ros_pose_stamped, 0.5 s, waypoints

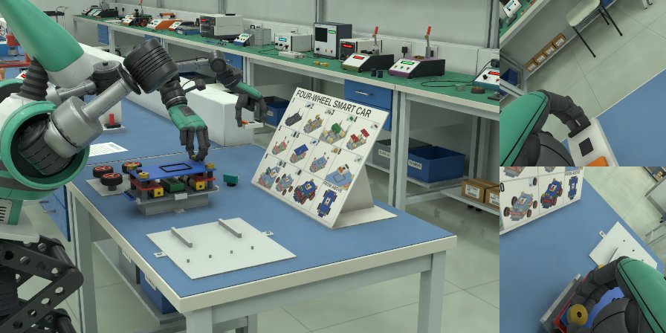R 499 -104 112, 0 0 -100, 23 -97 0, 16, tips 15 30 124, 24 62 125, 6 62 125, -10 43 56, -22 42 51. L 797 163 123, 0 1 -100, -100 -1 0, 59, tips 14 -10 124, 23 -84 126, 6 -84 125, -10 -43 56, -22 -42 51. Base. Camera -175 -1779 583, 43 86 -27, 89 -45 -1
right_pose: {position: {x: 0.4995, y: -0.1038, z: 0.1119}, orientation: {x: 0.993, y: 0.118, z: 0.001, w: 0.002}}
right_gripper: {position: 0.0163}
right_thumb: {thumb_x: 0.0149, thumb_y: 0.0305, thumb_z: 0.1239}
right_index: {index_x: 0.0241, index_y: 0.0616, index_z: 0.1252}
right_middle: {middle_x: 0.0064, middle_y: 0.0619, middle_z: 0.1247}
right_ring: {ring_x: -0.0100, ring_y: 0.0431, ring_z: 0.0558}
right_little: {little_x: -0.0218, little_y: 0.0416, little_z: 0.0514}
left_pose: {position: {x: 0.7970, y: 0.1628, z: 0.1226}, orientation: {x: -0.710, y: 0.704, z: 0.002, w: 0.002}}
left_gripper: {position: 0.0590}
left_thumb: {thumb_x: 0.0141, thumb_y: -0.0100, thumb_z: 0.1244}
left_index: {index_x: 0.0232, index_y: -0.0840, index_z: 0.1256}
left_middle: {middle_x: 0.0063, middle_y: -0.0840, middle_z: 0.1252}
left_ring: {ring_x: -0.0103, ring_y: -0.0429, ring_z: 0.0560}
left_little: {little_x: -0.0220, little_y: -0.0422, little_z: 0.0506}
base: {forward: 0.0000, left: 0.0000, turn_left: 0.000}

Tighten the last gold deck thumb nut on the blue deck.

right_pose: {position: {x: 0.5004, y: -0.1033, z: 0.1123}, orientation: {x: 0.975, y: 0.221, z: 0.002, w: 0.001}}
right_gripper: {position: 0.0222}
right_thumb: {thumb_x: 0.0149, thumb_y: 0.0266, thumb_z: 0.1242}
right_index: {index_x: 0.0242, index_y: 0.0641, index_z: 0.1255}
right_middle: {middle_x: 0.0064, middle_y: 0.0646, middle_z: 0.1254}
right_ring: {ring_x: -0.0103, ring_y: 0.0425, ring_z: 0.0560}
right_little: {little_x: -0.0211, little_y: 0.0407, little_z: 0.0521}
left_pose: {position: {x: 0.7964, y: 0.1632, z: 0.1226}, orientation: {x: -0.708, y: 0.707, z: 0.004, w: 0.000}}
left_gripper: {position: 0.0442}
left_thumb: {thumb_x: 0.0145, thumb_y: -0.0270, thumb_z: 0.1226}
left_index: {index_x: 0.0234, index_y: -0.0754, index_z: 0.1246}
left_middle: {middle_x: 0.0063, middle_y: -0.0745, middle_z: 0.1231}
left_ring: {ring_x: -0.0107, ring_y: -0.0423, ring_z: 0.0558}
left_little: {little_x: -0.0213, little_y: -0.0413, little_z: 0.0511}
base: {forward: 0.0004, left: 0.0001, turn_left: 0.000}
